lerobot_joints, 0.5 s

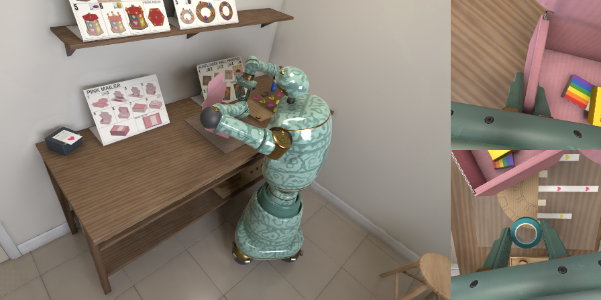R joints 103 61 -65 125 -115 122 127, 421 -225 1005, 4 20 -98, 98 -20 0, 43. L joints 125 25 -106 135 -143 100 -97, 449 76 934, 55 0 -84, 1 -100 0, 9. Torso joints 217. Base. Camera 34 1234 1819, 22 -74 -64, -91 -39 13
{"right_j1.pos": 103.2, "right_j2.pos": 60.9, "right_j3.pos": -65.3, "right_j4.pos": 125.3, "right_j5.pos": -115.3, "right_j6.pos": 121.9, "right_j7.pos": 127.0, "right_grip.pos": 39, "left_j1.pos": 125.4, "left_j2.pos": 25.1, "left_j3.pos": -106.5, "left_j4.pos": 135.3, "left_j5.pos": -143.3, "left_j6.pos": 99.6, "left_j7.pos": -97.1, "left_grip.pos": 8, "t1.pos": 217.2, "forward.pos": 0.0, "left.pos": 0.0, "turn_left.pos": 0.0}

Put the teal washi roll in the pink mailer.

{"right_j1.pos": 108.3, "right_j2.pos": 34.1, "right_j3.pos": -66.9, "right_j4.pos": 114.0, "right_j5.pos": -117.2, "right_j6.pos": 123.4, "right_j7.pos": 133.4, "right_grip.pos": 30, "left_j1.pos": 125.3, "left_j2.pos": 25.3, "left_j3.pos": -106.3, "left_j4.pos": 135.5, "left_j5.pos": -143.3, "left_j6.pos": 99.5, "left_j7.pos": -96.9, "left_grip.pos": 0, "t1.pos": 217.1, "forward.pos": 0.0, "left.pos": -0.1, "turn_left.pos": 0.0}
